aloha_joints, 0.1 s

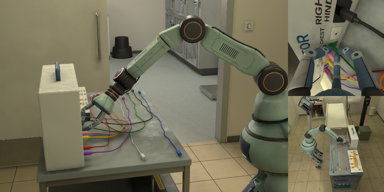R joints 4 44 81 80 29 103, 721 71 51, 61 43 -67, -76 6 -65, 14, tips 0 -19 147, 8 9 146, -10 10 147. Torso joints 272. Base. Camera 446 1472 621, 3 -95 -30, -100 -2 -1
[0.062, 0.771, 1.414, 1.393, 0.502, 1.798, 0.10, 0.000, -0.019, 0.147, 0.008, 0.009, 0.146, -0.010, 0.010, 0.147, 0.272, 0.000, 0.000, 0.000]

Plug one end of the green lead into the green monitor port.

[0.059, 0.780, 1.396, 1.391, 0.500, 1.805, 0.00, 0.000, -0.019, 0.147, 0.000, 0.003, 0.142, -0.001, 0.003, 0.142, 0.272, 0.000, 0.000, 0.000]
